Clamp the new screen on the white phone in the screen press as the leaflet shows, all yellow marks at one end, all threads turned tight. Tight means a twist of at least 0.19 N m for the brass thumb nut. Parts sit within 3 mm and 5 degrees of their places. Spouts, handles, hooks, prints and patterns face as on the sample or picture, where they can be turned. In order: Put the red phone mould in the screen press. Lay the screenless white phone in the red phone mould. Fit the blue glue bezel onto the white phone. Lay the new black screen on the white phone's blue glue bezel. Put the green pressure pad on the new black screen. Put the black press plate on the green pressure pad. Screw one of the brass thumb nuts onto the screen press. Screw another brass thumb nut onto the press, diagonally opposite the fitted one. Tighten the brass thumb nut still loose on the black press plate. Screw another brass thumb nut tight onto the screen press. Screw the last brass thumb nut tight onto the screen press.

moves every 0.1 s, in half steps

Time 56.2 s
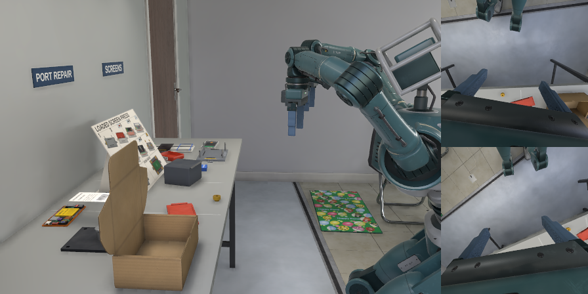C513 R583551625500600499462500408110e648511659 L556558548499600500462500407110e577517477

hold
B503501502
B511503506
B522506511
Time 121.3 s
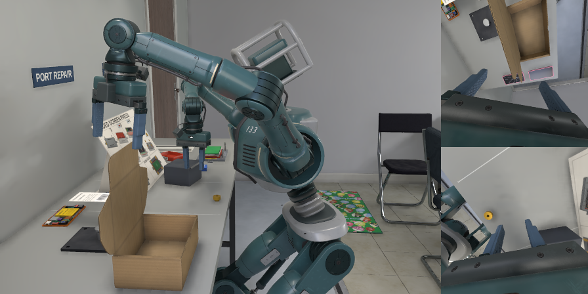C513 R476598585500600500406500535045e474528661 L444544455487599500582510444110e519520457

B509532500
B508530500
B507528499
B507526499
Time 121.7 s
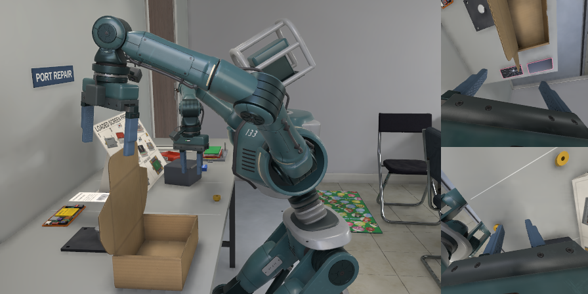C513 R474598573500600500406500535045e473528648 L443544442487599500582510444110e518520444

B507526500
B506524501
B506522500
B505520500
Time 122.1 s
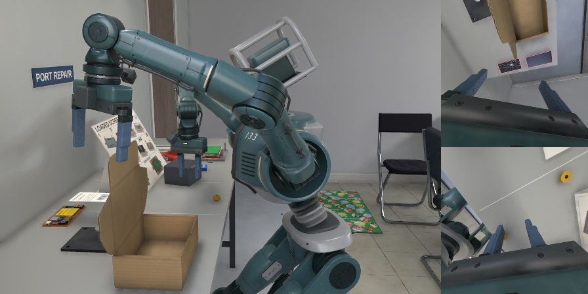C513 R473598562500600500406500535045e472528637 L442544432487599500582510444110e517520433

B505518500
B504516500
B504513500
B503511500
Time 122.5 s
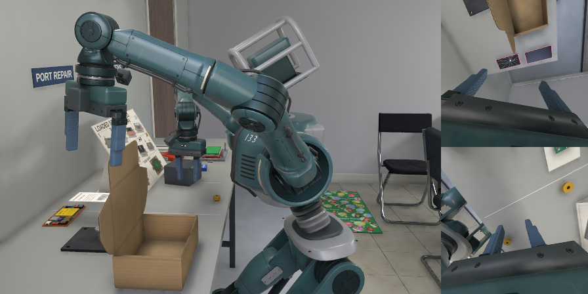C513 R473598556500600500406500535045e471528630 L441544425487599500582510444110e516520426

B502510500
B502508500
B502506500
hold
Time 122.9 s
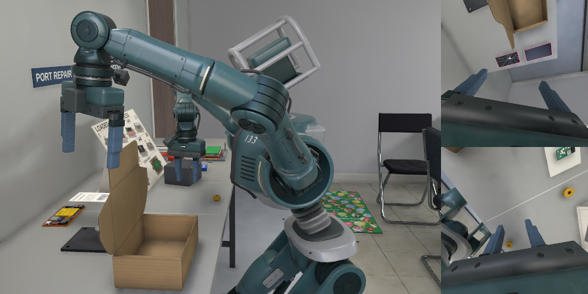C513 R472598552500600500406500535045e470528626 L441544422487599500582510444110e516520422

B500501500
hold
hold
hold
R487502496
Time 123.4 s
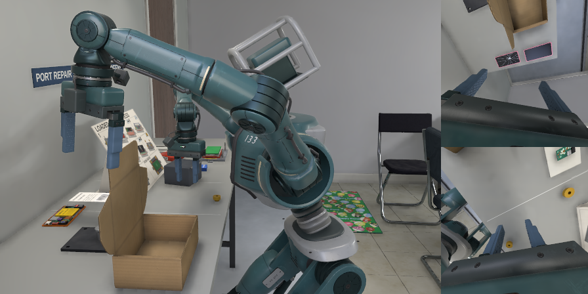C513 R472598552500600500406500535045e471528626 L441544422487599500582510444110e516520422

R473504490500502500500
R447506482500512500500
R426510476500524500500
R406512470500538500500
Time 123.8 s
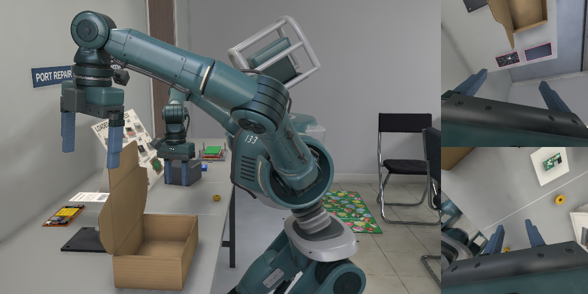C513 R464599550500600500408500540045e467530623 L441544422487599500582510444110e516520422

R395514465500552500500e474504455
R393514458499562501500e474500444
R399512452499566501500e472502434
R406508436499570501500
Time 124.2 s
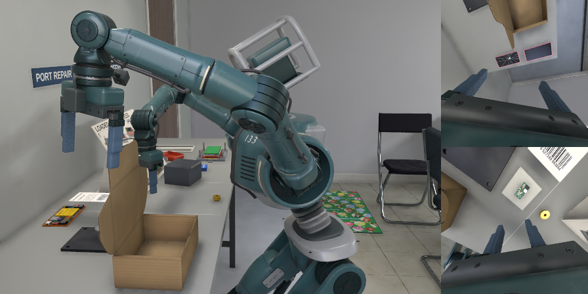C513 R440602541501600500435501576045e461531611 L441544422487599499582510444110e516520422

R418506420500572500500
R432504406501570501500
R442502399500566503500
R448500402500558503500
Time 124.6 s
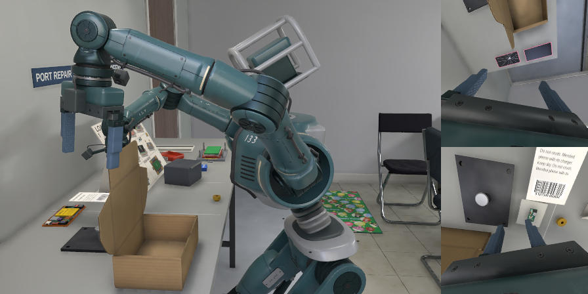C513 R426603525501600501474500597045e457533589 L441544422487599499582510444110e516520422

R452504406499552501500
R462514421499538501500
R472524442499524501500
R485524469
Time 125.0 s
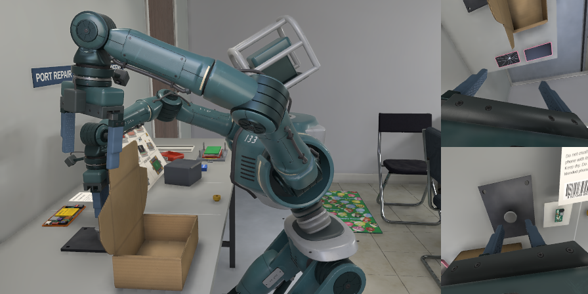C513 R417606507500600500508499600045e456540569 L441544422487599500582510444110e516520422

R494522489499504501500
hold
R500504500
R500500500
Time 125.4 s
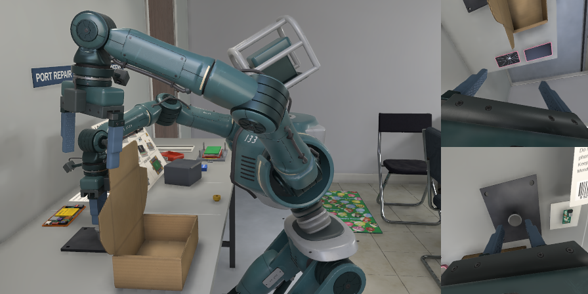C513 R416609505500600500510500600045e456542568 L441544422487599500582510444110e516520422

hold
hold
R499506501
R497516503
R497530503
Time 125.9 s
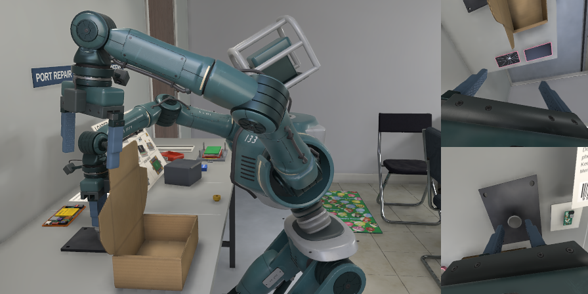C513 R416611506500600500510500600045e456543568 L441544422487599500582510444110e516520422

R499538501
R500540500
R500536500
R500528500
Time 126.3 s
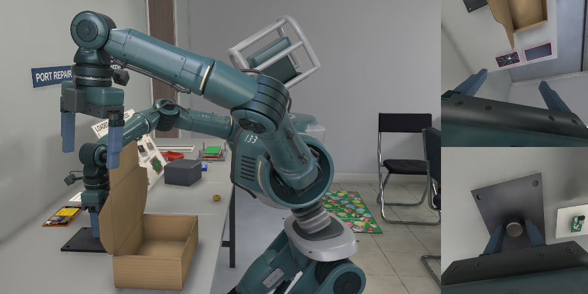C513 R416619506500600500510500600045e455547568 L441544422487599500582510444110e516520422

R500518500
R500508500
hold
hold
R500500500501500499480
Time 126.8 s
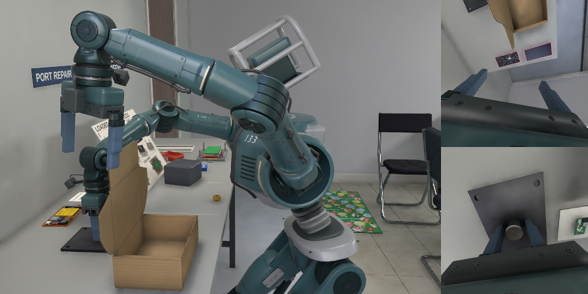C513 R416621506500600500510500600045e454548568 L441544422487599500582510444110e516520422

hold
hold
hold
hold
hold
R500500500500500500492
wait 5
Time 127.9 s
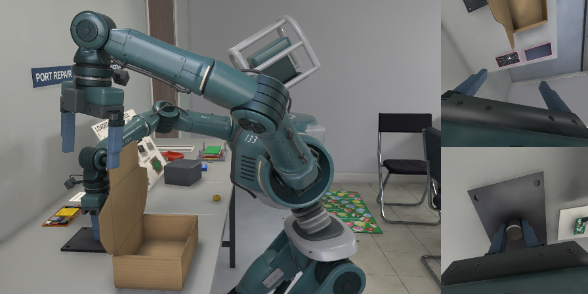C513 R416621506500600501510499600032e454548567 L441544422487599500582510444110e516520422

R500486500
R500470500
R500436500
R500406503
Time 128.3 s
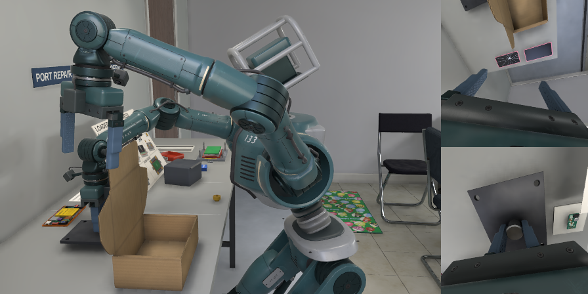C513 R416612506500600501510499600032e455546568 L441544422487599500582510444110e516520422

R499388507
R497384517e520446511
R499388535499502501500e517444528
R498396557499504501500e515446548
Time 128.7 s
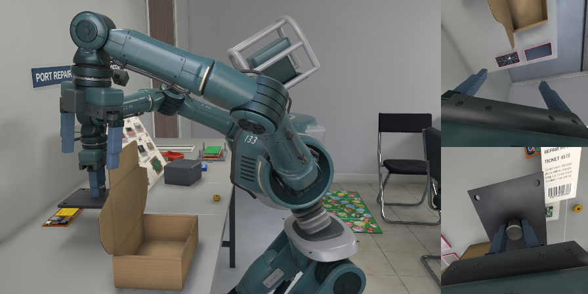C513 R415589511500600500511500599032e459535571 L441544421487599500582510444110e516520422

R495410576500510500500e514452561
R494420589500516500500e514456569
R496430593500520500500e515462573
R494434595500522500500e518466570
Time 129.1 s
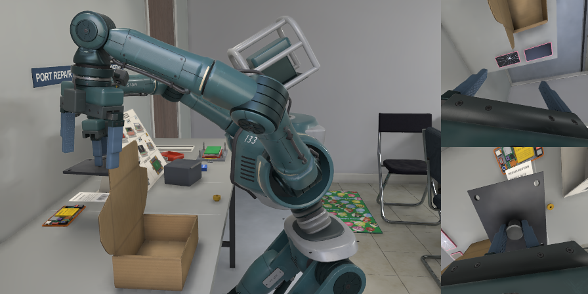C513 R414573530500600500522500597032e461525586 L441544422487599500582510444110e516520422

R493434596500526500500e522470566
R494434598500528500500e523474562
R494432598500528500500e525478558
R494430598500528500500e525480552
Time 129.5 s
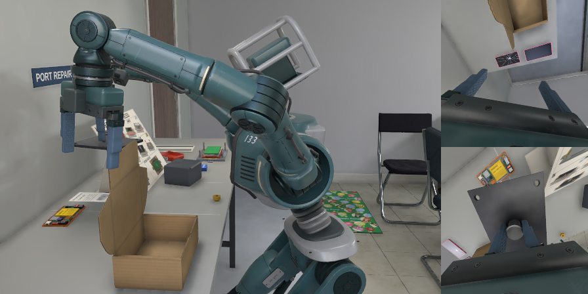C513 R412560551500600499541500591032e466520600 L441544422487599500582510444110e516520422

R493432596500526500500e525482544
R493432596500526500500e525486538
R493434593500524500500e522490529
R493438591500520500500e519490524
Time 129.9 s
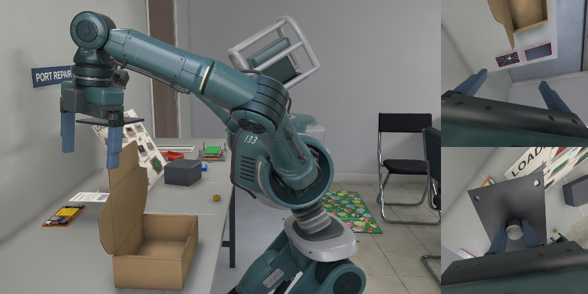C513 R411547571500600499557500582032e471517608 L441544422487599500582510444110e516520422

R495446576501514501500e513492515
R498456559501508501500e509494508
R498470540500504500500e504496501
R499482521500502500500e503498497
